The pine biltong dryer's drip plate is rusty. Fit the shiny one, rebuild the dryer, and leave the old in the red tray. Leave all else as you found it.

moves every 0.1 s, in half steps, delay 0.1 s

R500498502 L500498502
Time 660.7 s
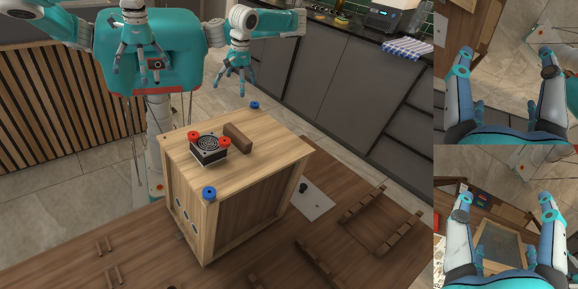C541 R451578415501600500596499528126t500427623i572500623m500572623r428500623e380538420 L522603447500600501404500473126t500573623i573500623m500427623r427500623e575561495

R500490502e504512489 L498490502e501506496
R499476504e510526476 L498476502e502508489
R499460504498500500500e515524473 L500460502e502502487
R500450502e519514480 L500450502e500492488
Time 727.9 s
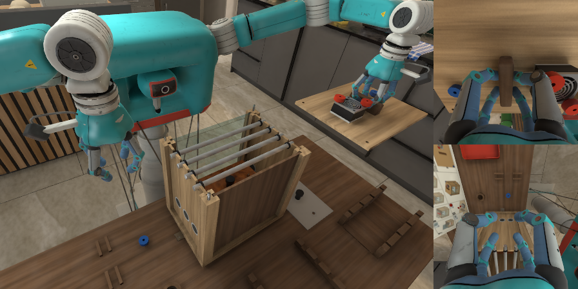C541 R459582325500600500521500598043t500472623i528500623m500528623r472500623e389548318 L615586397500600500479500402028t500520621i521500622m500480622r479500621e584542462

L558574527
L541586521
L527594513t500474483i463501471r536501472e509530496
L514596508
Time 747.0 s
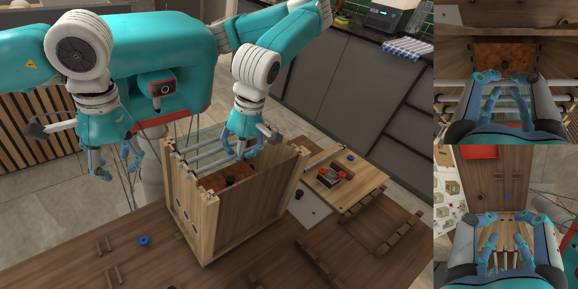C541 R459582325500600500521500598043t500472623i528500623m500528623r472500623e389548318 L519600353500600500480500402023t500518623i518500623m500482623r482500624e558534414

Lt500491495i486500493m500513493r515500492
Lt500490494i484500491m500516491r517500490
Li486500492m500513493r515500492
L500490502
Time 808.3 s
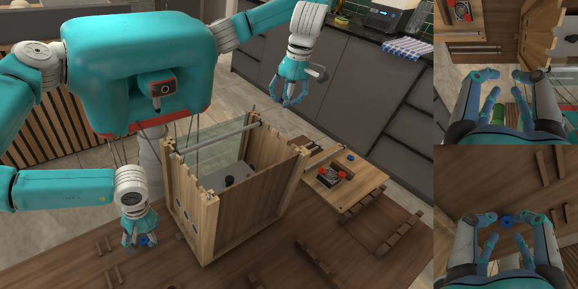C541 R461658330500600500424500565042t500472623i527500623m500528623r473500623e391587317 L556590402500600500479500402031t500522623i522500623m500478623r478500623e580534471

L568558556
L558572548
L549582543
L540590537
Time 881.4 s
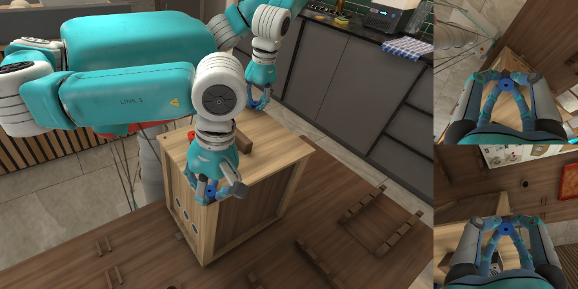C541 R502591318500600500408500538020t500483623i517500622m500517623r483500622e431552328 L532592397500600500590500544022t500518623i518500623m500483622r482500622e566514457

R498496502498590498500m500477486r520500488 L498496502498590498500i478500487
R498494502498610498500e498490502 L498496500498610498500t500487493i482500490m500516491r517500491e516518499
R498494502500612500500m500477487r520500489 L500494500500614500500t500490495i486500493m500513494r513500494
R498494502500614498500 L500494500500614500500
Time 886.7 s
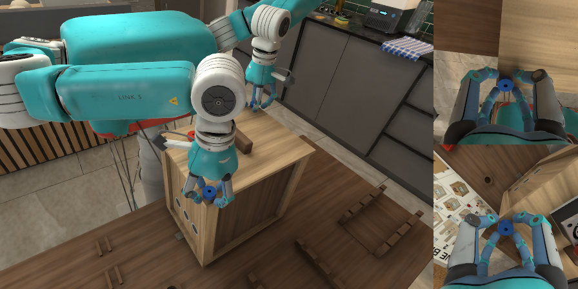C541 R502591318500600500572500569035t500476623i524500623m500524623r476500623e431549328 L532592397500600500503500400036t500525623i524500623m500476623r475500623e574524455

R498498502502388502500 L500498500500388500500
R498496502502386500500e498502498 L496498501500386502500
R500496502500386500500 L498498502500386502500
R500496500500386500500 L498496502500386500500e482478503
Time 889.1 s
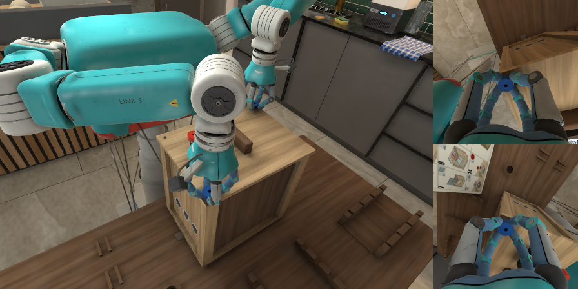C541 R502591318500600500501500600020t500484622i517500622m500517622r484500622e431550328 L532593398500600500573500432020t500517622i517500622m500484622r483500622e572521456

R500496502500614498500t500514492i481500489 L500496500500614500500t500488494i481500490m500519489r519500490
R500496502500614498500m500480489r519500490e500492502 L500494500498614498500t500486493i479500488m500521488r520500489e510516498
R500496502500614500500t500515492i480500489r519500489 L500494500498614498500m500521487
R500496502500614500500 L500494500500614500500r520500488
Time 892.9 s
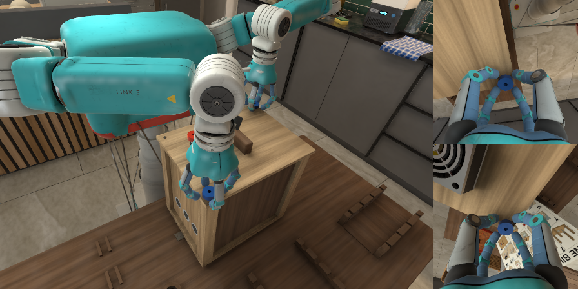C541 R502591318500600500550500413035t500476623i524500623m500524623r476500623e430546329 L532592397500600500403500523035t500524623i524500623m500476623r476500623e578532453

R498496502500386502500 L498496502498386500500
R498498502500388500500e500506498 L498498502500386500500e493482505
R500498502500386500500 L500498502500386500500
R498496502500386500500 L498496500500386500500
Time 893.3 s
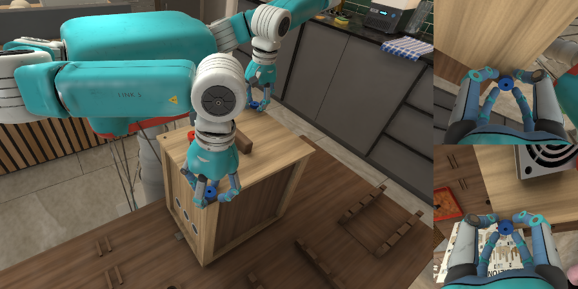C541 R502591318500600500596500471035t500475623i524500623m500524623r476500623e430547328 L532592397500600500414500450036t500525623i524500623m500476623r476500623e577529454

R498498502500388502500 L498498502500386502500e491482504
R500496500500388502500 L498498502500386502500
R500496502502386502500 L498496502500386500500
R498498502502384502500e500504500 L498498502500386500500e486482503
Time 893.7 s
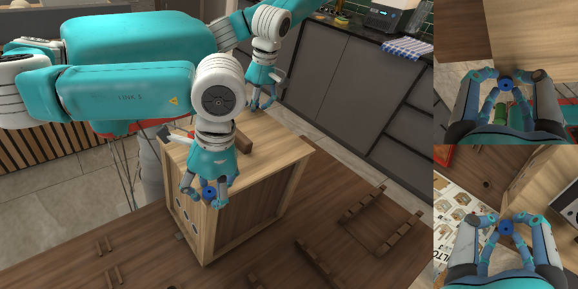C541 R502591318500600500579500561035t500475623i524500623m500524623r476500623e431550328 L532592397500600500492500400036t500525623i524500623m500476623r476500623e574525455

R498498502500386500500 L498498500500386500500
R498496502500388500500 L498496500500386500500
R500496502500386500500 L498496500500386500500e486480503
R500496500500386500500 L498498502500388500500
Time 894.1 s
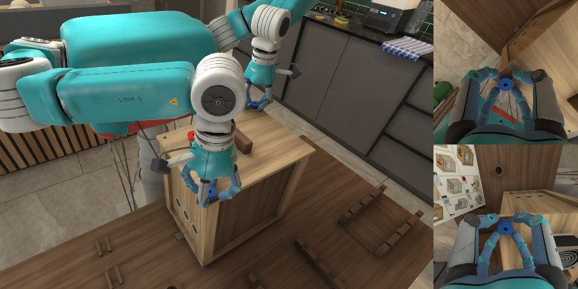C541 R502591318500600500516500599035t500475623i524500623m500524623r476500623e431550328 L532592397500600500563500422036t500525623i524500623m500476623r476500623e572522456

R498498500500386502500e500502500 L498498502500386500500
R498498502500386502500 L498498502500386500500
R500496502500388500500 L498496500500386500500e480476502
R498498502502394500500 L498498500500394500500
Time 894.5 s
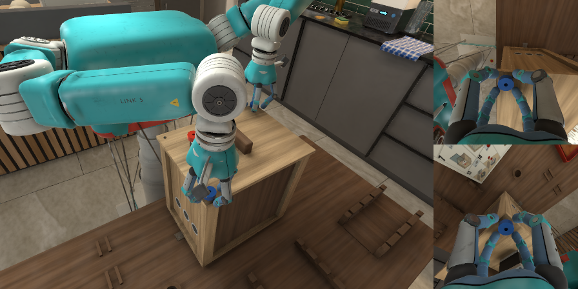C541 R502591318500600500436500577035t500475623i524500623m500524623r476500623e431551328 L532592397500600500600500496036t500525623i524500623m500476623r476500623e569517456

R498496500500434500500 L498496500500434500500
R500496502500476500500 L500498502500476500500
L500498502
hold
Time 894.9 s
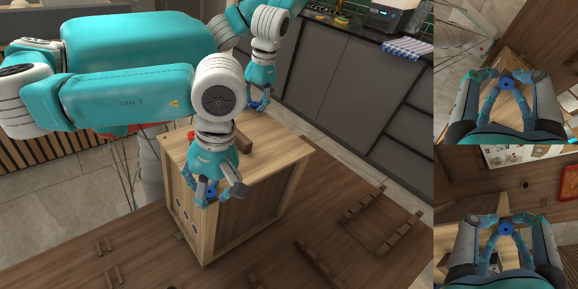C541 R502591318500600500406500535035t500475623i524500623m500524623r476500623e431552327 L532592397500600500589500546036t500525623i524500623m500476623r476500623e567514457

Rt500504500i496500500m500497500r504500500 Lt500496500i496500500m500504500r504500500
Ri495500500m500496500r505500500 Lt500495500i495500500m500505500r505500500
Rt500504500i495500500r505500500 L498498502500502500500t500495500i495500500m500505500r505500500
R498496500500502500500t500504500i495500500m500496500r505500500 Lt500495500i495500500m500505500r505500500
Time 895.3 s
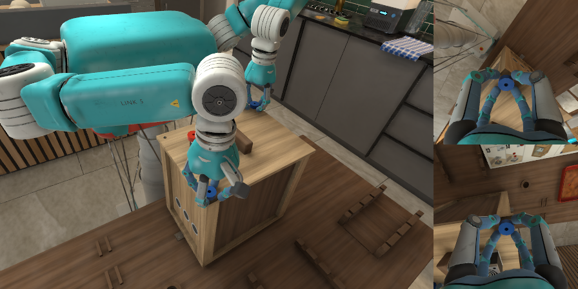C541 R502591318500600500407500536030t500479623i521500623m500522623r479500623e431552327 L532592397500600500589500546029t500521623i521500623m500479623r479500623e567514457

Rt500504500m500496500 Lt500497499i495500498m500505498r504500498
R498498502500502500500t500501500i497500499m500499500r503500499 L500496502500502500500t500492497i489500495m500511495r511500495
R498498502500510500500t500505497i490500495m500491496r510500495 L498496500500510500500t500488493i482500490m500517490r517500490
R498498502500548500500t500511494i482500490m500483491r518500490e496494501 L498496500500548500500t500487493i482500490m500518490r518500490
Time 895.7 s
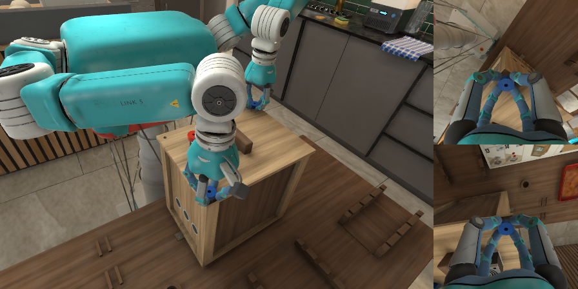C541 R502591318500600500408500539023t500482622i518500623m500518622r483500623e431553327 L532593397500600500591500542021t500518623i517500622m500484622r483500622e567515456

R498496502498590498500t500515492i476500486m500478487r523500486 L498496502498590500500
R498496502498610498500t500511495i481500490m500483491r519500490 L500494502498610500500t500490495i485500492m500514493r514500493e516518501
R498494502500612498500t500508496i484500492m500487493r515500492 L500494500500614498500i486500493m500513494r513500494
R498494502500612500500m500487494 L498494500500614498500
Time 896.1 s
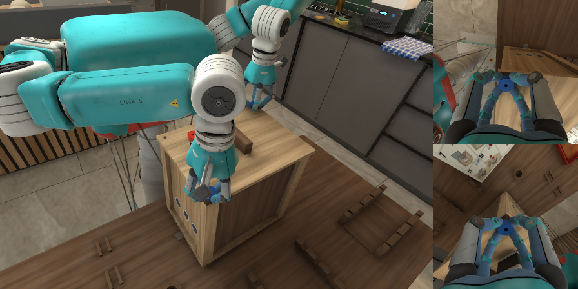C541 R502591318500600500450500587020t500484622i517500622m500517622r484500622e431551327 L532593398500600500598500479020t500517622i517500622m500484622r483500622e569518456

R498496502500614500500e498492502 L498494502498612500500t500489494i484500491m500516491r516500492
R498496502498616500500 L500494502498614500500t500487493i481500490m500518490r518500490
R498494502498614498500t500509495i483500491m500486493r516500492 L498494500500616498500t500489495i484500492m500516492r516500492e512516498
R498494502500614498500t500508496i484500492m500487493r515500492 L498494500500614498500t500491495i486500493m500513493r513500493
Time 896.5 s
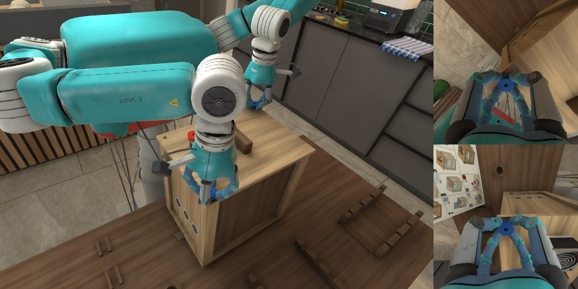C541 R502591318500600500542500591020t500483622i517500622m500517622r484500622e431550328 L532593398500600500538500408020t500517622i516500622m500484622r483500622e573523455

R498496502500614498500e500488502 L498494500500614500500t500490495m500514493r515500493
R498496502500614500500 L500494500500614500500t500488494i483500490m500517491r517500491
R498494502498614500500 L498494500500614500500t500487493i481500489m500519489r519500490e510514498
R498494502498614498500 L498494500500614500500t500486492i480500488m500520488r520500488
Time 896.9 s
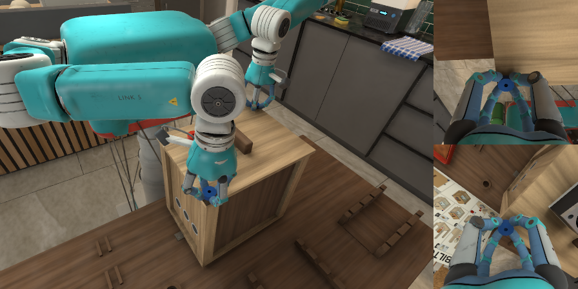C541 R502591318499600500596500528020t500483622i517500622m500517622r484500622e431548328 L532593397500600501455500410020t500517622i516500622m500484622r483500622e576527454

R498494502498614498500 L498494502498614500500
R498496502500614498500e498490502 L498494502498614500500e506512499
R498496502500614498500 L498494502500614498500
R498494502500614498500t500509495i483500491m500486493r517500491 L498494502500616498500
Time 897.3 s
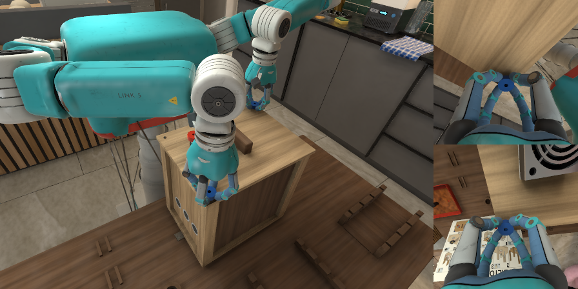C541 R502591318500600500584500445020t500483622i517500622m500517621r483500622e430546328 L532593397500600500403500475020t500517622i516500622m500484622r483500622e577530454

R498494500500614500500t500508496i484500492m500487494r515500492 L498494502500614500500t500491496i487500494m500513494r513500494
R498494500498614500500e501486506 L498492502500614500500e506512497
R498494500498614500500 L498494502500614498500i487500493e504510497
R498494500498616498500 L498494502500616498500t500490495i486500493
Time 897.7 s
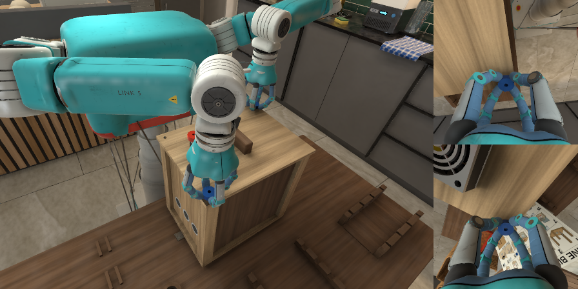C541 R502591318500600500514500401020t500483622i517500622m500517622r484500622e430544329 L532593397500600500418500557020t500518622i517500622m500484622r483500622e579534453

R498494500498614498500 L498494502500614500500
R498496500498614498500t500510495i482500490m500485492r518500490e499486504 L500494502500614500500t500489494i484500491m500516492r516500492e506512497
R498496500498616500500t500512494i480500489m500483491r520500489 L500494502500616498500t500487493i481500490m500518490r518500490
R498494500500616500500t500513493i478500487m500480489r522500487 L499494504500616498500t500486492i479500488m500520488r519500489
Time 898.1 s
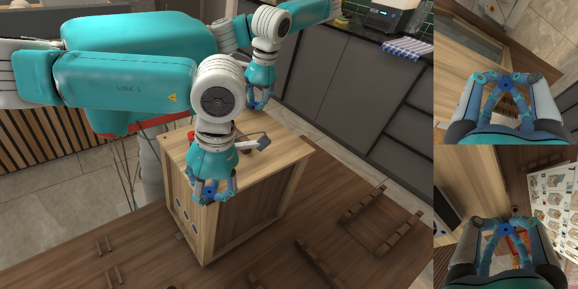C541 R502591318500600500435500424020t500483622i517500622m500517622r484500622e430542330 L532593397500600500490500599020t500517622i517500622m500484622r484500622e581538452

R498494500500608498500 L501494504502608498500e505514495
R498496500498568498500 L500494502500568498500
R498496500498528500500m500481489 L500494502500526500500
hold
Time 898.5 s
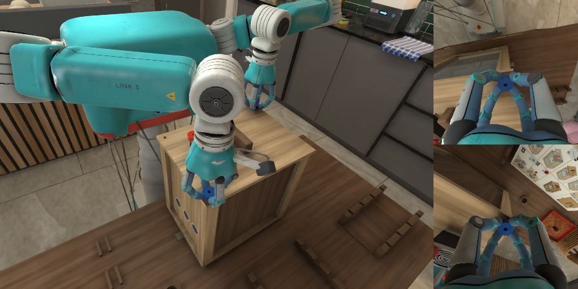C541 R502591318500600500406500465020t500483622i517500622m500517622r483500622e430541330 L532593397500600500539500592020t500517622i517500622m500484622r484500622e581540451

hold
Rt500511495i483500491m500485493r517500491 Lt500489494i483500491m500516491r515500492
Rt500504499i494500498m500495498r506500498 Lt500496499i494500498m500506498r505500498
Rt500499500i501500500m500501500r499500500 Lt500501500i501500500m500499500r499500500
R498496502t500498500i502500500m500502500r498500500 Lt500502500i502500500m500498500r498500500
R498496502t500497499i503500499m500503499r497500499 Lt500503500i502500500m500497500r497500500
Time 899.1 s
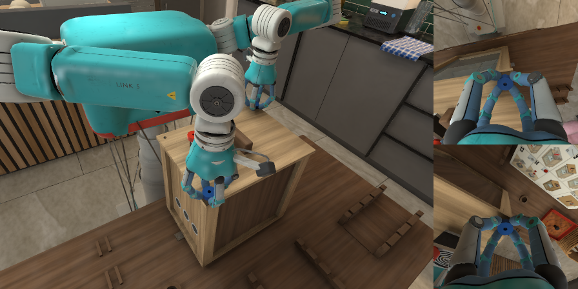C541 R502591318500600500406500466024t500481623i518500623m500518622r481500623e430541330 L532592397500600500539500592024t500519623i520500623m500482623r483500622e581540451

Rt500497499i504500499m500504499r497500499 Lt500504500i503500500m500497500r496500500
Rt500493500i508500500m500507501r492500500 Lt500507500i507500499m500492500r492500500
Ri507500501m500507502r493500501 L498498502i507500500r493500501
Rt500496501 Li505500500r494500501
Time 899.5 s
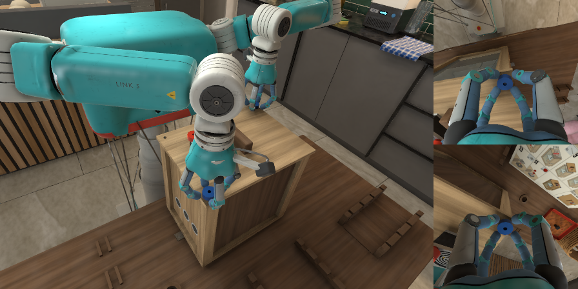C541 R502591318500600500406500467037t500474622i525500622m500524622r475500623e430541331 L532592397500600500540500592037t500526623i526500623m500475623r476500622e581540451

hold
Rm500502500
Ri501500500
R498494502 L498494502
R498476502 L498478502
R498454500 L498456502t500501500
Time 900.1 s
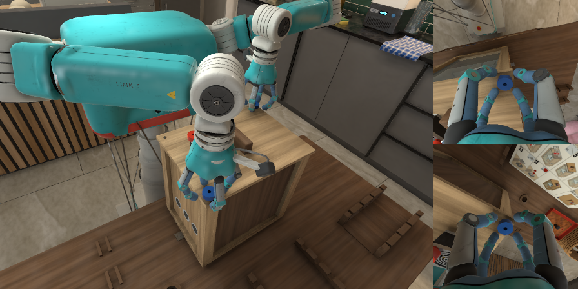C541 R502590318500600500406500467041t500473623i527500623m500528623r473500623e430540331 L532592397500600500540500592041t500527623i528500623m500473623r473500623e581539451

R488438502500496500500e494468511 L505440507500496500500
R472432503500490500500 L515432513500490500500
R442438505500480500500 L529438525500480500500
R414450507500470500500 L543448532500470498500
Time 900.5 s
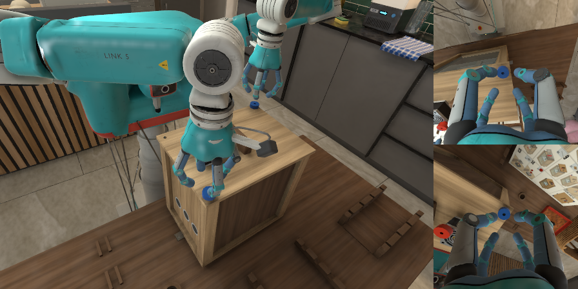C541 R498577319500600500408500462041t500473623i528500623m500528623r473500623e424533331 L535579399500600500535500594042t500528623i528500623m500473623r473500623e580535457

R404456509500466500500 L548456536500466498500
R408460510502468502500 L545460534500468500500e497492556
R430470507502474502500 L536470526500476500500
R452480503500482500500 L524480518500484500500
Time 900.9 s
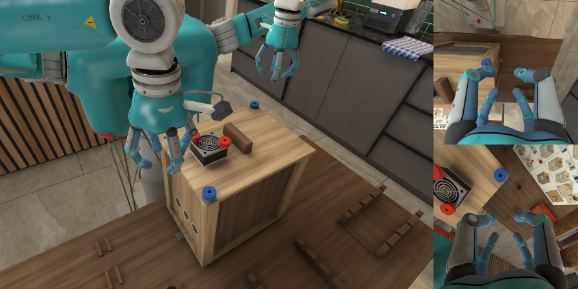C541 R478569320500600500419500441041t500473623i528500623m500528623r473500623e406529327 L545570406500600499512501599042t500528623i528500623m500473623r473500623e580534468

R476490503 L512490510502492500500
hold
hold
hold
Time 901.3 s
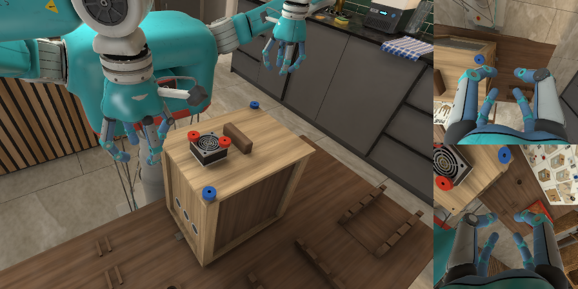C541 R474567321500600500423500436041t500473623i528500623m500528623r473500623e403529327 L547569407500600500506500600042t500528623i528500623m500473623r473500623e580534470

R498496500
hold
hold
hold
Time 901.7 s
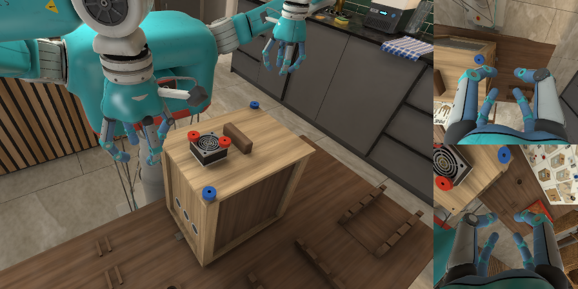C541 R474567320500600500423500437041t500473623i528500623m500528623r473500623e403529327 L547569407500600500506500600042t500528623i528500623m500473623r473500623e580534469

hold
hold
hold
hold
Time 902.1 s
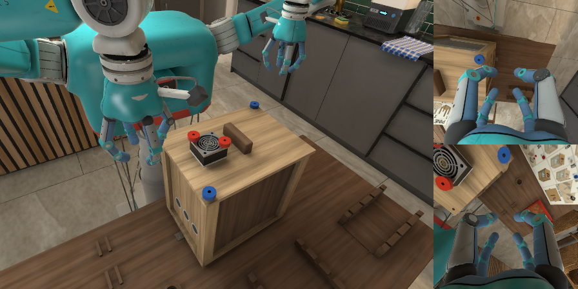C541 R474567320500600500423500437041t500473623i528500623m500528623r473500623e403529327 L547569407500600500507500600042t500528623i528500623m500473623r473500623e580534469

done
